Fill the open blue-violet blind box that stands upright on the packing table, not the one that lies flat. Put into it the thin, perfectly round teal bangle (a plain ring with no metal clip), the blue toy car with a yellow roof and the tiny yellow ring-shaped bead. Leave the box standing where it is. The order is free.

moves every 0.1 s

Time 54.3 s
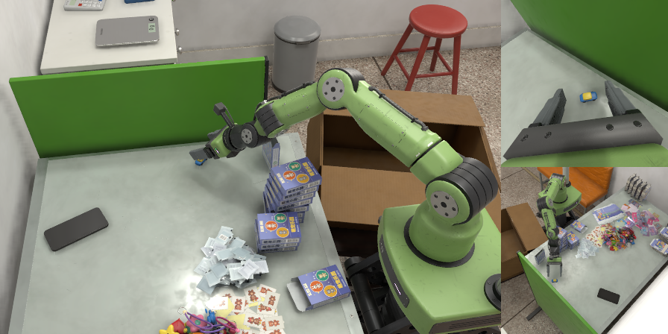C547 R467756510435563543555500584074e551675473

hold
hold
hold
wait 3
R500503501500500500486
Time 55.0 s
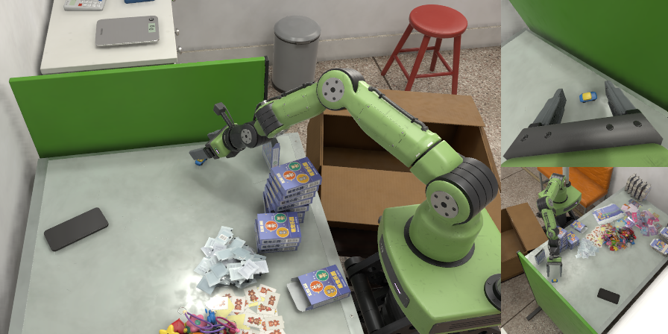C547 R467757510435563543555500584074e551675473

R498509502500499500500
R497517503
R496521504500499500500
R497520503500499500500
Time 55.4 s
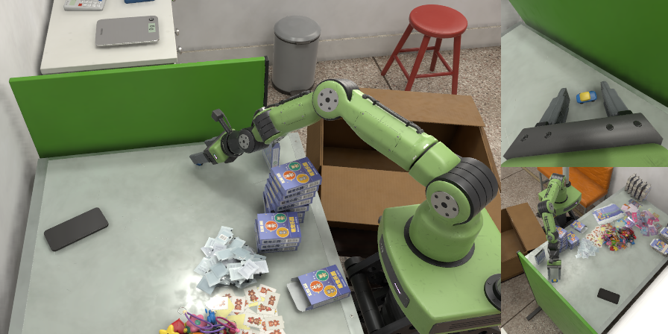C547 R465765512435563542554500584060e550682473

R498515501
R500510500
R501506500
hold
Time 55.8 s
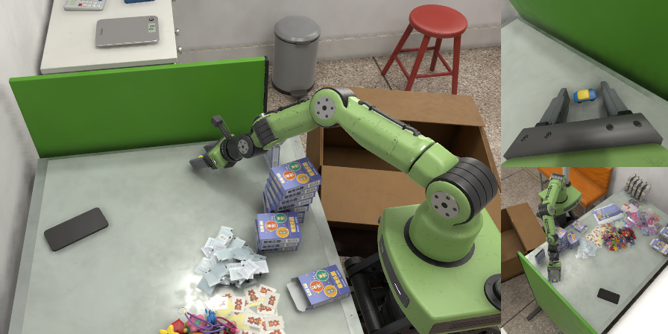C547 R465769512434563541553500585060e549688473

hold
R501498499500500500477
hold
hold
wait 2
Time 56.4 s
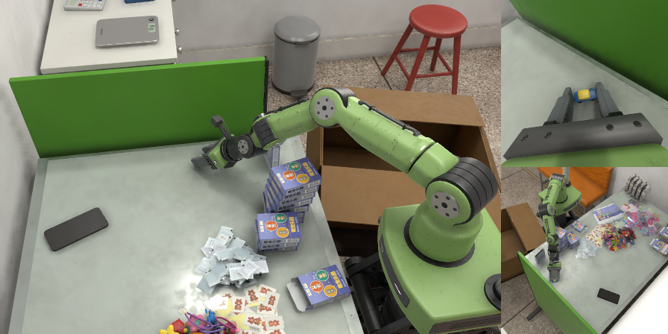C547 R465769512434563541553500585043e549688473

hold
hold
hold
R501492500501499500492
R501486500502497499500
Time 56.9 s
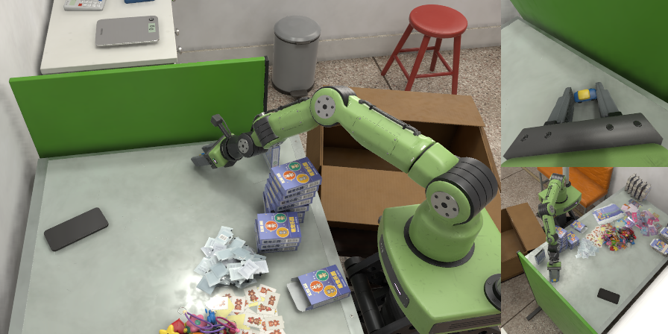C547 R465768512434563541552499585042e549687473

R503481499506490495500
R506479498512482492500
R507478500517476490500
R508479500519472488500
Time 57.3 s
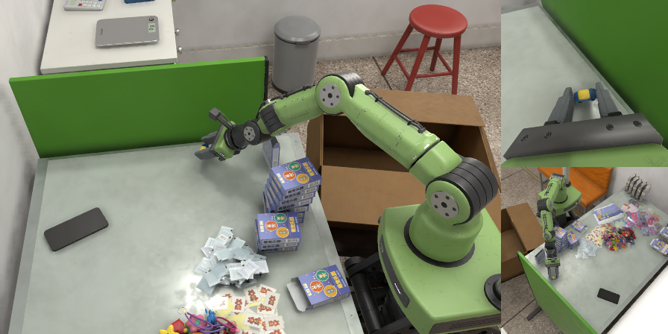C547 R467759512431564535525476594042e551678473

R508481499520471488500
R509482499520471489500
R508483499521470491500
R509484499521470491500
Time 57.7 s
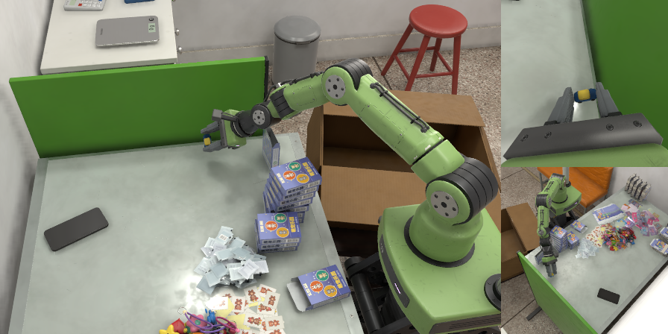C547 R470753512428565524479447582042e554671474

R510484499521471492500
R511483499522470492500
R512484499522470493500
R513485499522470494500
